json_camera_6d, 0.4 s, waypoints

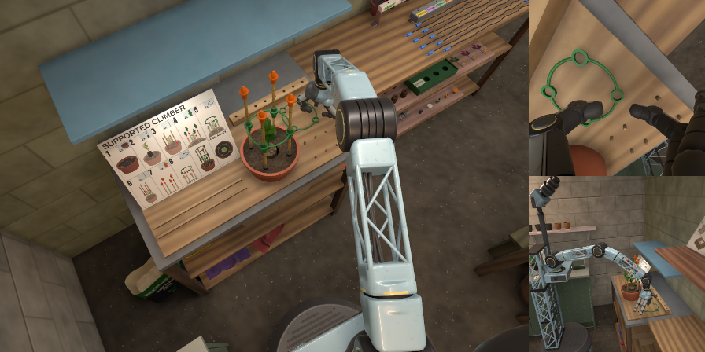R 212 -254 1388, 2 44 90, 94 31 -17, 40, tips 0 -33 158, 30 124 157, 0 30 160, -30 124 157. Base. Camera 2051, -3 -43 -90
{"arm": {"position": [0.212, -0.254, 1.388], "rotation": [0.350, -0.845, 0.404, 0.937, 0.306, -0.171], "gripper": 0.040, "thumb": [0.000, -0.033, 0.158], "index": [0.030, 0.124, 0.157], "middle": [0.000, 0.030, 0.160], "ring": [-0.030, 0.124, 0.157]}, "base": [0.000, 0.000, 0.000]}

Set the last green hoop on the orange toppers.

{"arm": {"position": [0.214, -0.233, 1.428], "rotation": [0.357, -0.848, 0.392, 0.934, 0.312, -0.177], "gripper": 0.040, "thumb": [0.000, -0.033, 0.157], "index": [0.030, 0.124, 0.157], "middle": [0.000, 0.030, 0.160], "ring": [-0.030, 0.123, 0.157]}, "base": [0.000, 0.000, 0.000]}
